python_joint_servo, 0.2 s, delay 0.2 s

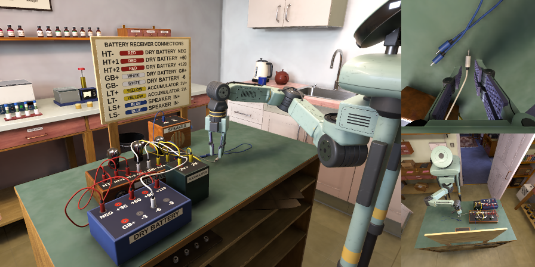R joints 38 102 -75 112 107 -99 -39, 634 148 47, -1 0 -100, -90 -43 1, 25. Torso joints 604. Base. Camera -23 864 482, 68 -65 -35, -69 -73 1
arm.servo_j([0.666, 1.783, -1.308, 1.957, 1.875, -1.729, -0.675])
arm.gripper.move(0.025)
torso.move(0.604)
base.move(0.000, 0.000, 0.000)

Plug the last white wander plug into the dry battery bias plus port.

arm.servo_j([0.663, 1.777, -1.322, 1.967, 1.862, -1.715, -0.631])
arm.gripper.move(0.018)
